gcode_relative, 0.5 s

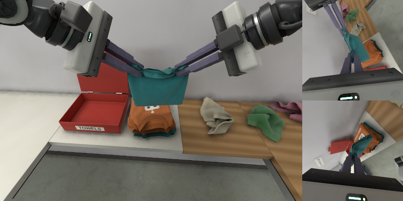R 494 -85 1077, 45 61 -66, -70 -22 -68, 9. L 492 38 1077, 46 -60 -66, -70 21 -68, 10. Base. Head 0 40. Camera 155 0 1249, 76 0 -64, 0 -100 0

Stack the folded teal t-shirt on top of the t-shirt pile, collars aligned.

T1 G91 G1 X48.8 Y8.6 Z-14.7 A0.1 B-0.2 C1.3 S5.4
T2 G91 G1 X46.3 Y9.2 Z-14.5 A-0.3 B0.0 C1.6 S5.2
